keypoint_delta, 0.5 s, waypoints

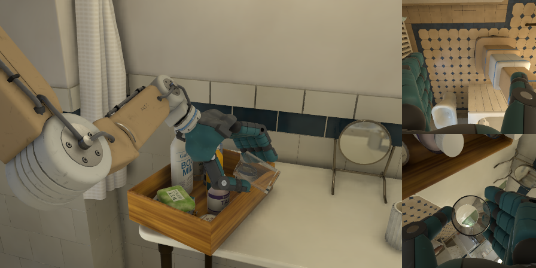R 112 424 770, 73 67 10, 47 -61 64, 54, tips 0 -41 180, 43 38 183, 14 38 183, -14 38 183, -43 38 183. L -864 220 927, 0 100 0, 95 0 -31, 156, tips 0 97 180, 43 -93 183, 14 -93 183, -14 -93 183, -43 -93 183. Camera 600, 0 40 92, 100 0 0

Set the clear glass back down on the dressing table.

R580488478407534554435569500t500512498i500494499m500493498r500494499l500494499 L501500499499499501499499501
